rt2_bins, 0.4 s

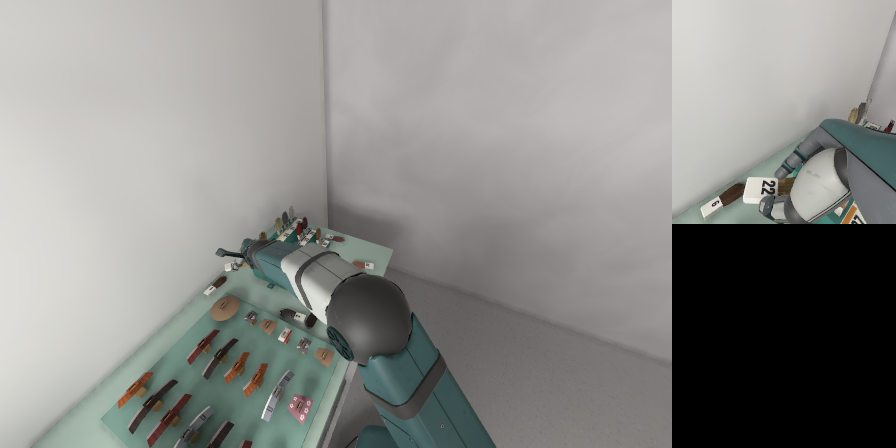R 316 711 174, -29 55 -78, 88 47 0, 14, tips 16 24 125, 15 62 126, 7 44 71. Base. Head 26 39. Camera 17 210 731, 70 34 -63, 43 -90 0

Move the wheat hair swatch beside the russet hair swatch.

0 185 86 128 127 127 103 255 128 128 128 128 128 128 128 128 128 128 128 128 128 128
